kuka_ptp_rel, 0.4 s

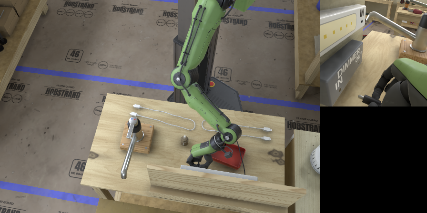R joints -3 39 78 -97 154, 310 -571 47, 20 -38 -90, -88 -48 0, 1, tips 19 36 106, 20 57 108, 7 46 63, -10 43 55. Torso joints 882. Base. Camera 511 -983 1393, -33 35 -88, 77 63 -4

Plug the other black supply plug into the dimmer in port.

PTP_REL {A1 3.08, A2 1.08, A3 -5.04, A4 3.29, A5 -4.45}
GRIP(0.0)
